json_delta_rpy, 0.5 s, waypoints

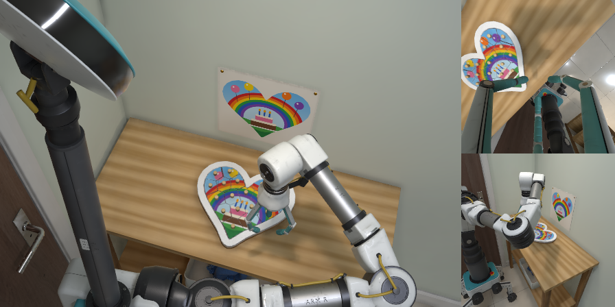R 360 -302 186, 0 0 -100, -100 -9 0, 50, tips 0 -32 200, 27 16 200, -27 15 200. Base. Camera -310 -299 1472, 56 9 -82, 19 -98 2

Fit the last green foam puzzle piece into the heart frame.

{"done": true}
